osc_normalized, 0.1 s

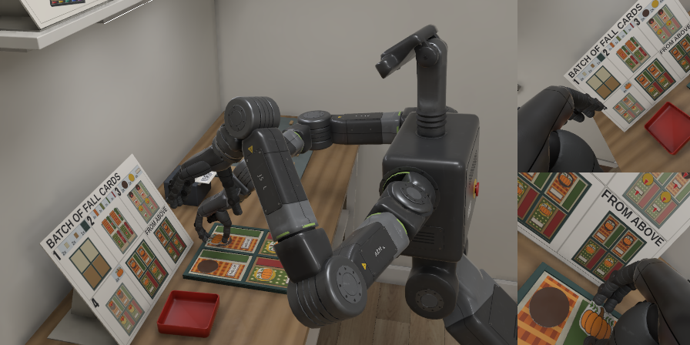R 521 145 873, 0 0 -100, 99 16 0, 33, tips 15 19 125, 24 68 125, 7 68 126, -10 43 56, -22 42 50. L 361 423 1167, 0 0 -100, -100 0 0, 96, tips 15 12 123, 21 -106 124, 4 -106 125, -13 -107 122, -28 -104 102. Base. Camera -127 1231 1725, 38 -80 -47, -91 -41 -3

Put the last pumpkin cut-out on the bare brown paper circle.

[0.002, 0.078, -0.007, 0.000, 0.000, 0.000, 0.62, 0.000, 0.000, 0.000, 0.000, 0.000, 0.000, 0.000, 0.000, 0.000, 0.000, 0.000, 0.000, 0.000, 0.000, 0.000, 0.000, 0.000, 0.000, 0.000, 0.000, 0.000, -1.00, 0.000, 0.000, 0.000, 0.000, 0.000, 0.000, 0.000, 0.000, 0.000, 0.000, 0.000, 0.000, 0.000, 0.000, 0.000, 0.000, 0.000, 0.000]
